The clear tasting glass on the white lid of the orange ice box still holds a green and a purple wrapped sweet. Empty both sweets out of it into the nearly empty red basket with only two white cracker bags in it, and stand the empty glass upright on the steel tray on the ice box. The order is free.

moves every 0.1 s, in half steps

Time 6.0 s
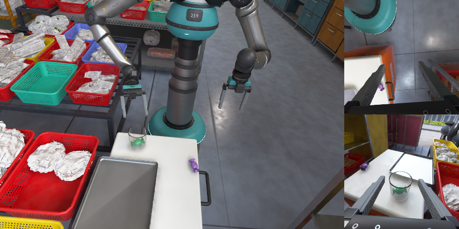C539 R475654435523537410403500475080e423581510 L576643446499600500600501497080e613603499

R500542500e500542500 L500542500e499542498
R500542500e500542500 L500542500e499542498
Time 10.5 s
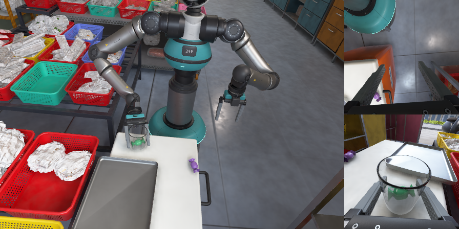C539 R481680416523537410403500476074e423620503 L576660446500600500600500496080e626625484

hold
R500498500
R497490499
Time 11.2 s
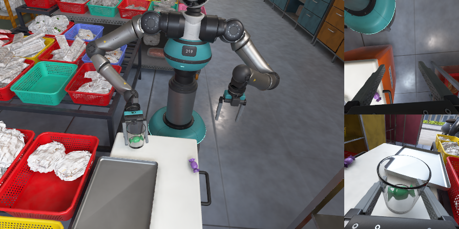C539 R478673414522537410403500476073e420614503 L576660446500600500600500496080e626625484

R453452456500510496500
R435468441502516495500
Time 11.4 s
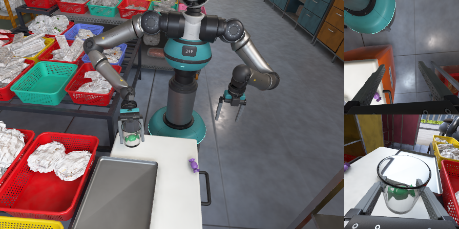C539 R474668409520537409402502479073e419611502 L576660446500600500600500496080e626625484

R422484429503520492500
R417492420503522492500
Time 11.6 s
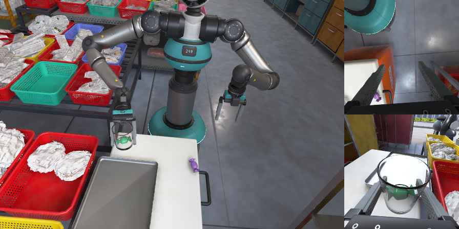C539 R465666401514538409401505486073e418609500 L576660446500600500600500496080e626625484

R413494417503524490500
R406496416503526486500
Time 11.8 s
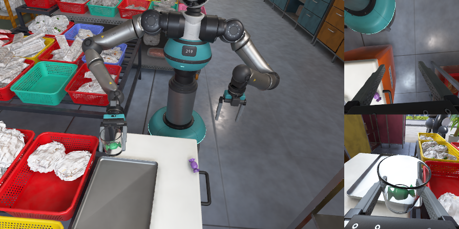C539 R456665392508539408400508495073e419610497 L576660446500600500600500496080e626625484

R406500414503530480500
R410500419502532471500
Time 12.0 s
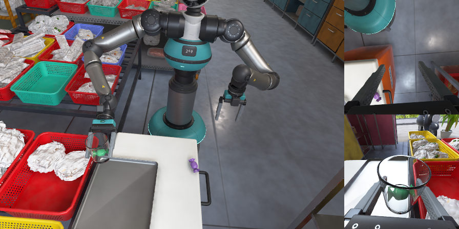C539 R445665383500539408401516506073e421611493 L576660446500600500600500496080e626625484

R415502423500534466500
R416504425498536460500
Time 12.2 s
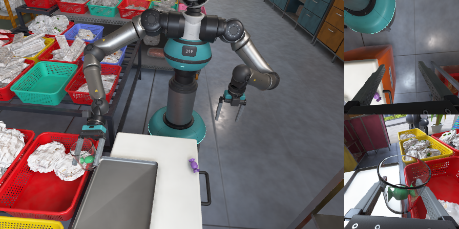C539 R436666374494540408406528518073e424613488 L576660446500600500600500496080e626625484

R419508426496538456500
R426508434497536458500
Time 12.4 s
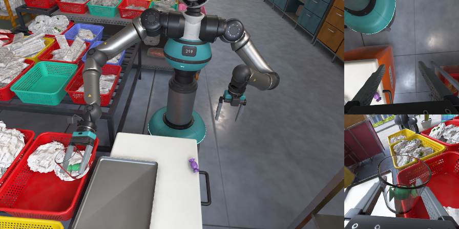C539 R429666368489540409412539527073e428616482 L576660446500600500600500496080e626625484

R438506442499532462500
R455504459498524473500
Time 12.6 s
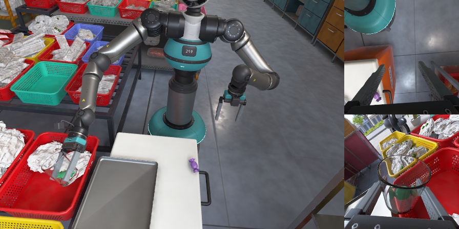C539 R420667360483541410427555540073e433616475 L576660446500600500600500496080e626625484

R474502476499514485500
R488502490500506494500
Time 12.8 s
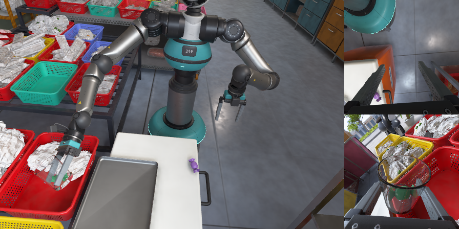C539 R416667357480542411433560543073e436616471 L576660446500600500600500496080e626625484

hold
R500500500
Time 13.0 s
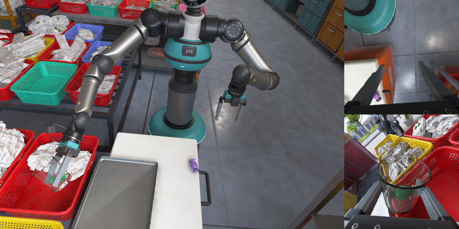C539 R416668356480542411433560544073e436616471 L576660446500600500600500496080e626625484

hold
hold
R501502502499504492500
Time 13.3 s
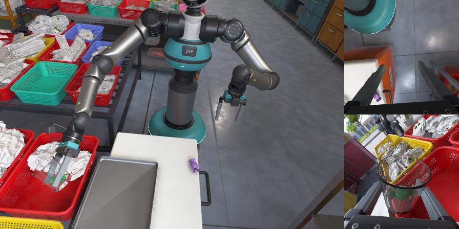C539 R416668356480542411434561544073e436616471 L576660446500600500600500496080e626625484

R501506502496508482500
R500510500493514471500
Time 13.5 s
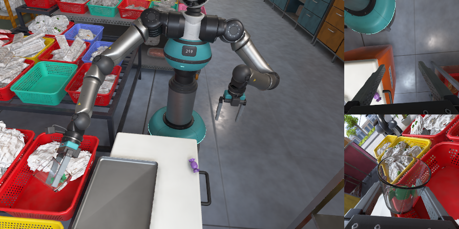C539 R416669356480542411441567545073e437617471 L576660446500600500600500496080e626625484

R500514500491520459500
R498518501489526449500
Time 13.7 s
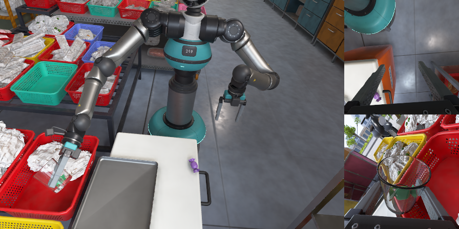C539 R416670356479542412457578547073e438618470 L576660446500600500600500496080e626625484

R501520502487528443500
R501518502486528441500
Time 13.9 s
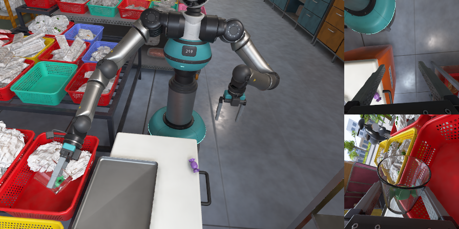C539 R416673356479542412481587546073e440621470 L576660446500600500600500496080e626625484

R500516500487528443500
R500510500488526445500
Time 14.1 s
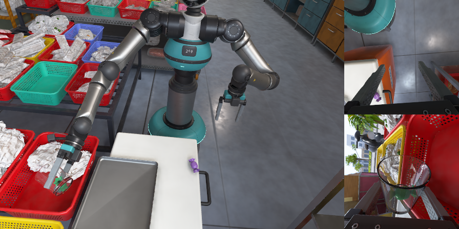C539 R416674356479542412505591542073e442622470 L576660446500600500600500496080e626625484

R500504500489524449500
R500502500490522450500
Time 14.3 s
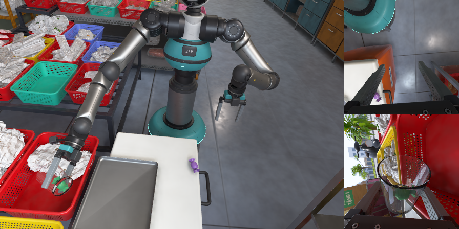C539 R416675357479542412526589537073e443623470 L576660446500600500600500496080e626625484

R500500500489522453500
R500498500489522453500
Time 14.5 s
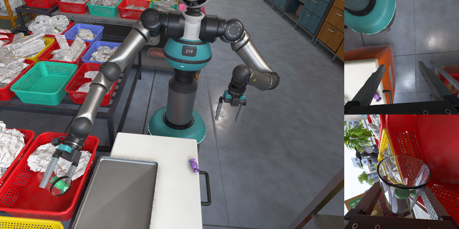C539 R416675357479542412544584530073e444623469 L576660446500600500600500496080e626625484

R501500502491522452500
R500500500489522455500
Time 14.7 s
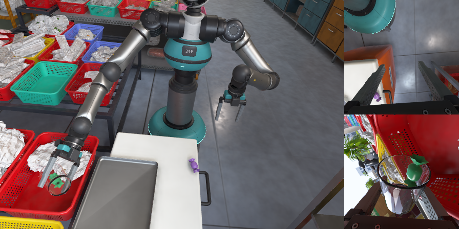C539 R416675357479543412561576522073e444624470 L576660446500600500600500496080e626625484

R502500499490520457500
R500500500491516465500
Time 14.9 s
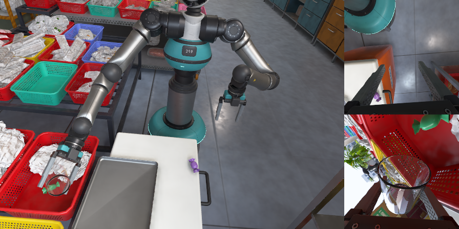C539 R416675357479543412571568516073e445625470 L576660446500600500600500496080e626625484

R498496501494514472500
R500498500496508484500
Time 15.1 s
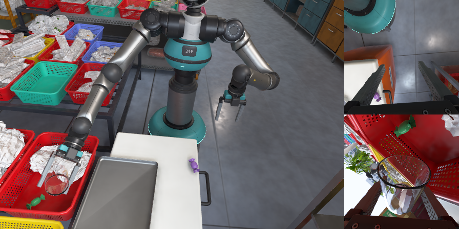C539 R416675357479542412580559510073e445625470 L576660446500600500600500496080e626625484

R502498499498502494500
R500500500499500498500
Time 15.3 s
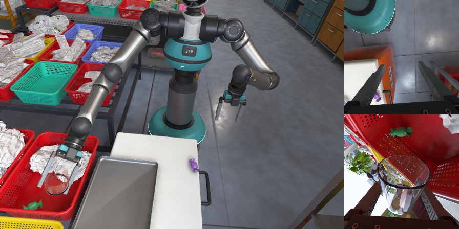C539 R416675356479542412581558509073e445625470 L576660446500600500600500496080e626625484

hold
hold
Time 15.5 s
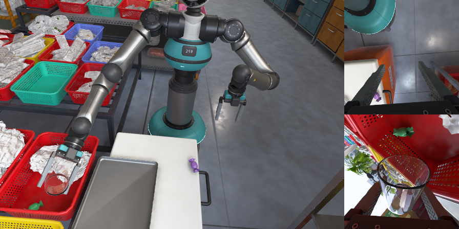C539 R416675356480542412581558509073e445625470 L576660446500600500600500496080e626625484

hold
hold
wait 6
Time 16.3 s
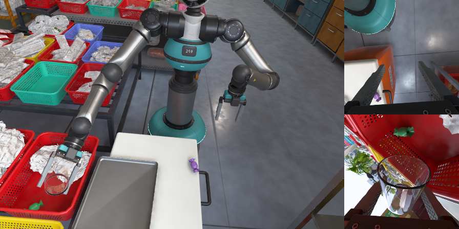C539 R416675356480542412581558509073e445625470 L576660446500600500600500496080e626625484

hold
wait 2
R503496501503496507500
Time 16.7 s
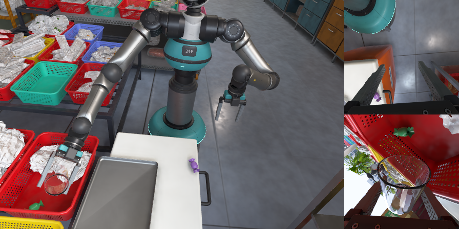C539 R416675356480542412581558509073e445625470 L576660446500600500600500496080e626625484

R503492501505492519500
R504486500507484536500
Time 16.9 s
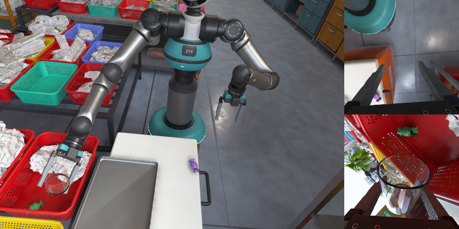C539 R416674357479543412574566514073e445625470 L576660446500600500600500496080e626625484

R507480502509478548500
R507476502514472559500
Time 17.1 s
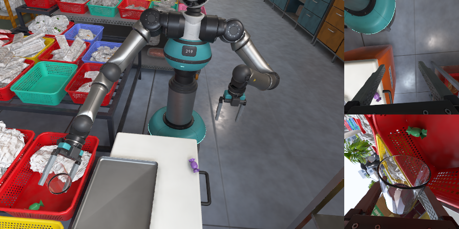C539 R417672357479542412558578524073e444625472 L576660446500600500600500496080e626625484

R509472501515468567500
R513474501515468567500
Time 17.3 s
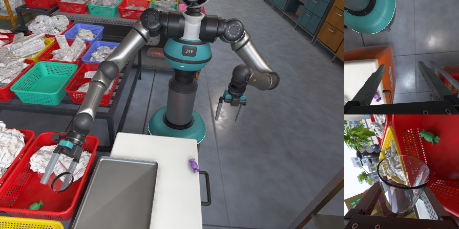C539 R418669357479542412532588535073e441624473 L576660446500600500600500496080e626625484

R518478504514468565500
R531482503512466566500
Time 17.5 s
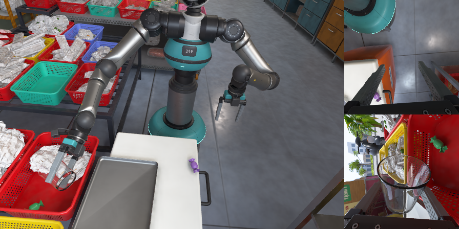C539 R420667357479542412505591542073e439623474 L576660446500600500600500496080e626625484

R543486505511464569500
R554490507512464570500
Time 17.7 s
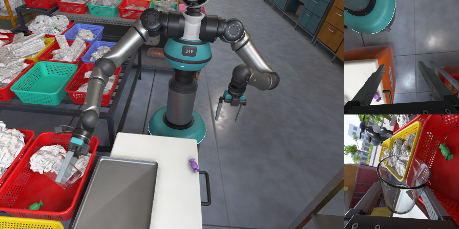C539 R425666358481541411476586544073e437622475 L576660446500600500600500496080e626625484

R559492510512462570500
R559492508509464569500
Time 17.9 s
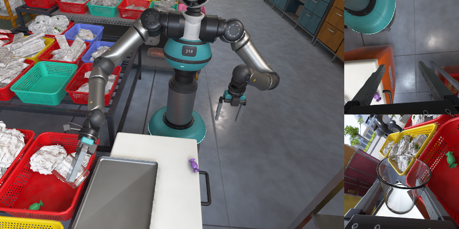C539 R430665359482540410454577544073e436621476 L576660446500600500600500496080e626625484

R559494508509464565500
R567498509509464565500
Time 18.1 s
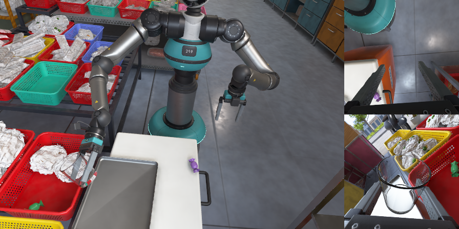C539 R438665360485539409426557536073e435620476 L576660446500600500600500496080e626625484

R577502512507464564500
R593510514504464562500
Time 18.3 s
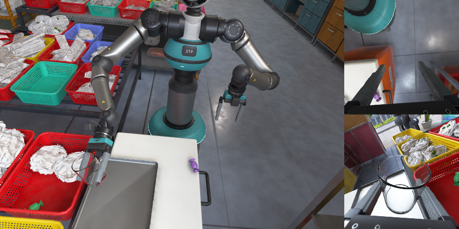C539 R445665361488539409413541529073e434619476 L576660446500600500600500496080e626625484

R597516515505466558500
R590524513503472548500
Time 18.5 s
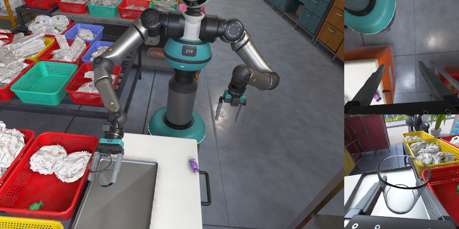C539 R458668362492538408402515515073e436619475 L576660446500600500600500496080e626625484

R574532510503478535500
R550540507501486521500
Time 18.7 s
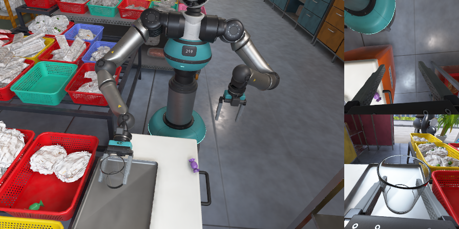C539 R466671363494538408400503508073e438621473 L576660446500600500600500496080e626625484

R529544504500492511500
R517540504
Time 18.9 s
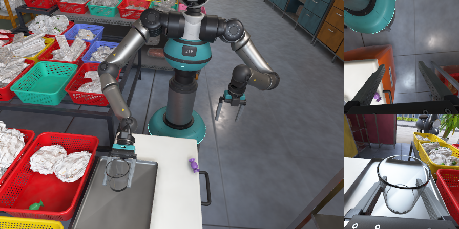C539 R468677364495537407400500505073e441624473 L576660446500600500600500496080e626625484

R507528502
R500516500
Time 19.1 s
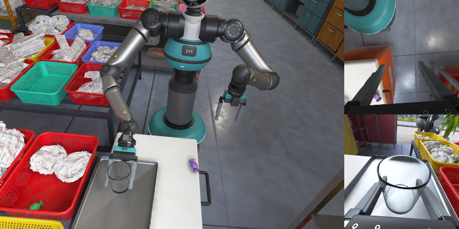C539 R469679364495537407400501505073e443626473 L576660446500600500600500496080e626625484

hold
R500500500
hold
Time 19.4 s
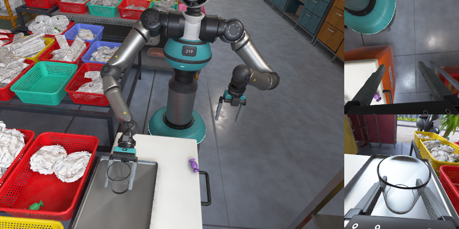C539 R468680364495537407400500505073e444626473 L576660446500600500600500496080e626625484

R500500500
hold
R500502500501500502510
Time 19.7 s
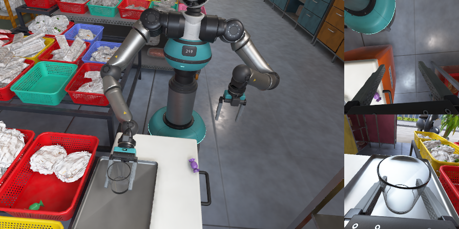C539 R468680364495537407400500505073e444626473 L576660446500600500600500496080e626625484

hold
hold
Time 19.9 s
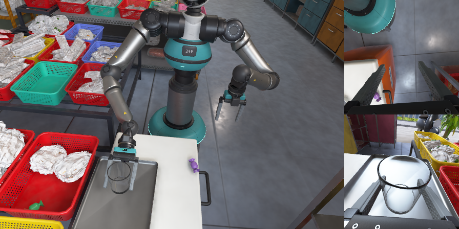C539 R468680364495537407400500505080e444626472 L576660446500600500600500496080e626625484

hold
R501500502
R500496513
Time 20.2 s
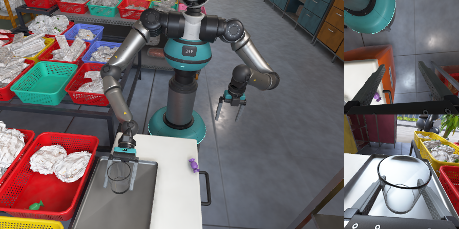C539 R469680364495537407400500505080e444626472 L576660446500600500600500496080e626625484

R501490525
R501482547
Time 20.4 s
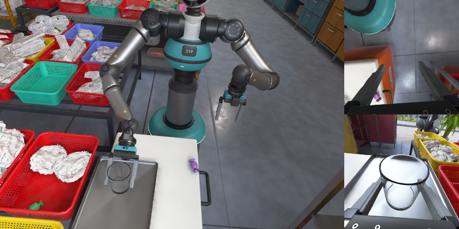C539 R469679367495538407400500505080e442626474 L576660446500600500600500496080e626625484

R504474567
R511470579502500499500
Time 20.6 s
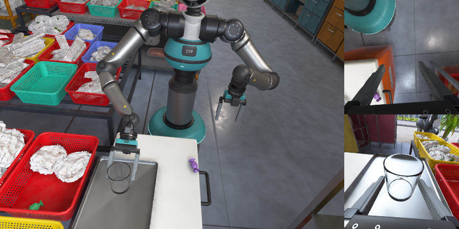C539 R469676374495538407400500505080e437624479 L576660446500600500600500496080e626625484

R521470580506498500470
R542478567513496501500
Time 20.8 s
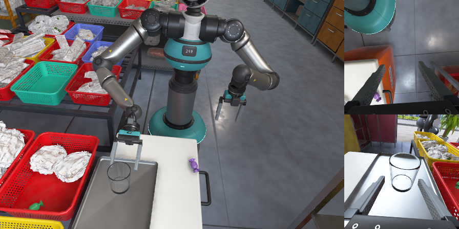C539 R471672382495540408400500505080e432622483 L576660446500600500600500496080e626625484

R565488553520492503500
R588498535529488504500
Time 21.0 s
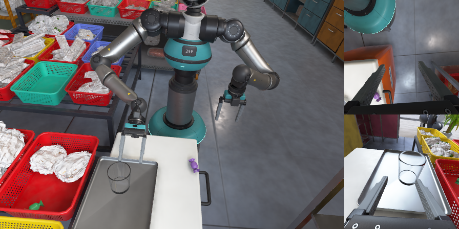C539 R478671388497546411400499502062e431621483 L576660446500600500600500496080e626625484

R605506524536486504500
R610508519538486505500
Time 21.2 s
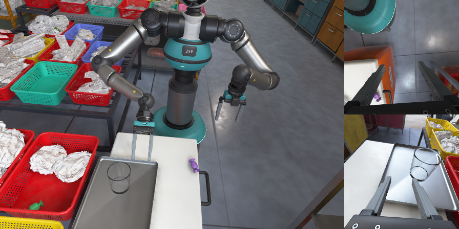C539 R489671391501557418400497497050e435621477 L576660446500600500600500496080e626625484

R605508518538486505500
R605508518538486505500
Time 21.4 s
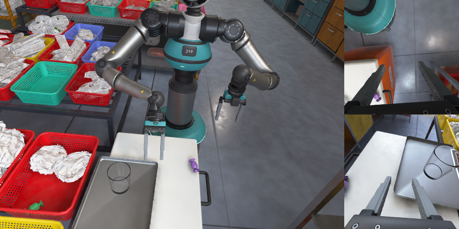C539 R500672393504568427400496491050e441621470 L576660446500600500600500496080e626625484

R610508520538486505500
R613506522540486504500
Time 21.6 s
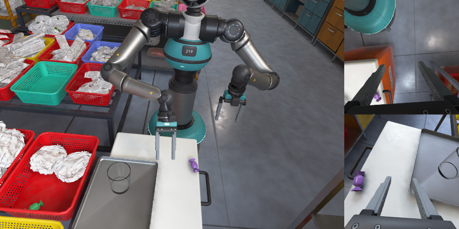C539 R512673395506578437401496486050e449620463 L576660446500600500600500496080e626625484

R608506521540486504500
R600504520536488504500
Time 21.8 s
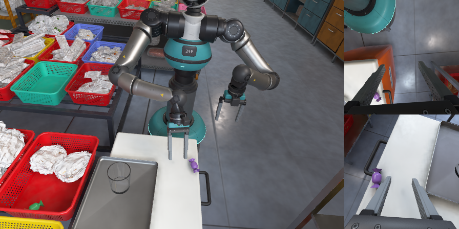C539 R524674397508586450402497480050e459619456 L576660446500600500600500496080e626625484

R586504519531490503500
R563502513522492502500
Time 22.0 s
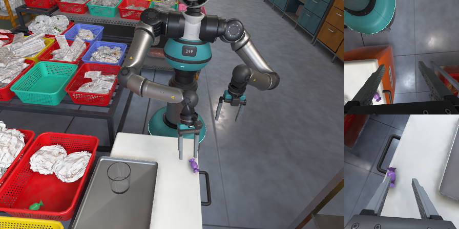C539 R534674399508592461403498476050e469618452 L576660446500600500600500496080e626625484

R541500508513494501500
R518500504506498500500
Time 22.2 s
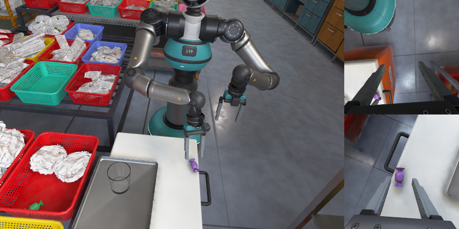C539 R539674400508594467404499473050e474617450 L576660446500600500600500496080e626625484

hold
hold
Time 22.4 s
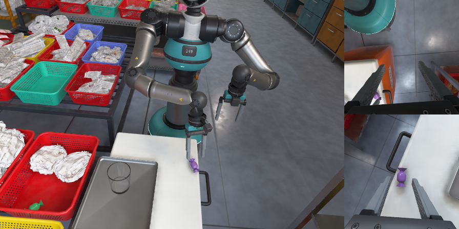C539 R539674400508594468404500473050e474617450 L576660446500600500600500496080e626625484

R498508501500498500500
R498518501
